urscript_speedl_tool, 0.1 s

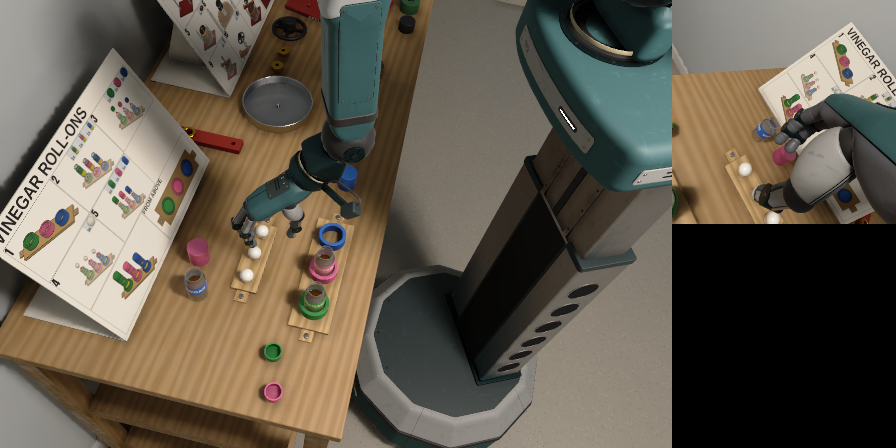R -41 816 503, 1 100 -1, -98 0 -20, 49, tips 15 15 124, 24 79 126, 6 79 125. Base. Camera 987, 7 84 54, 100 -8 0

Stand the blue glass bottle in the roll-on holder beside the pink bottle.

speedl(in_tool([0.002, 0.214, 0.005, 0.00, 0.00, 0.00]), a=5)
rq_move(123)
set_thumb([0.000, 0.000, 0.000])
set_index([0.000, 0.000, 0.000])
set_middle([0.000, 0.000, 0.000])
set_base([0.000, 0.000, 0.00])
